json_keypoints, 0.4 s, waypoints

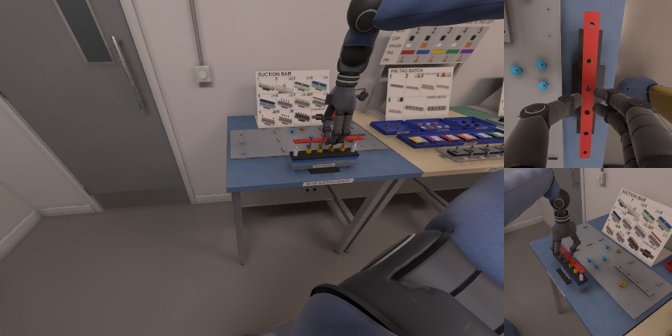R 487 -559 124, 0 -1 -100, -93 38 0, 16, tips 0 -20 176, 15 18 178, -15 19 178. Base. Camera 128 -47 429, 69 -36 -63, -47 -88 0
{"arm": {"points": [487.7, -557.8, 244.4, 504.0, -565.4, 124.4, 470.6, -551.8, 124.4], "thumb": [0.0, -20.3, 176.0], "index": [15.2, 18.1, 178.0], "middle": [-15.2, 18.6, 177.6]}, "base": [0.0, 0.0, 0.000]}

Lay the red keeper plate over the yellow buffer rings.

{"arm": {"points": [487.4, -557.6, 236.7, 497.0, -562.4, 116.7, 477.1, -554.3, 116.7], "thumb": [0.0, -1.8, 168.6], "index": [15.2, 3.0, 172.2], "middle": [-15.2, 5.3, 172.2]}}
